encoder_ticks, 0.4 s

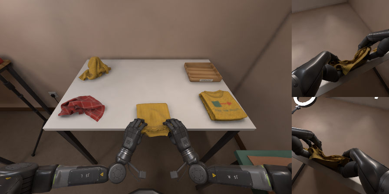R joints 42 49 -99 109 -83 -64 137, 428 -100 800, 77 45 -44, 46 8 88, 5, tips 17 49 120, 21 69 124, 4 70 125, -12 73 122, -27 82 109. L joints 37 35 -93 105 -79 -63 125, 429 7 798, 77 -45 -45, -46 8 -88, 8, tips 16 -44 121, 21 -63 125, 4 -71 124, -12 -76 121, -28 -67 110. Torso joints 258. Base. Head 0 42. Camera 109 -1 1349, 70 0 -72, 0 -100 0
2525,2605,922,3283,1100,1316,3612,5,17,49,120,21,69,124,4,70,125,-12,73,122,-27,82,109,2473,2444,987,3244,1154,1330,3469,8,16,-44,121,21,-63,125,4,-71,124,-12,-76,121,-28,-67,110,258,0,0,2048,2048,2525

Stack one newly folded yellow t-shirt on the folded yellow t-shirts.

2529,2609,926,3293,1106,1321,3606,0,17,56,117,20,62,124,4,67,124,-12,69,121,-27,80,109,2476,2447,992,3254,1162,1334,3460,0,17,-51,119,21,-56,123,4,-70,125,-12,-74,121,-27,-66,110,258,0,0,2048,2046,2525
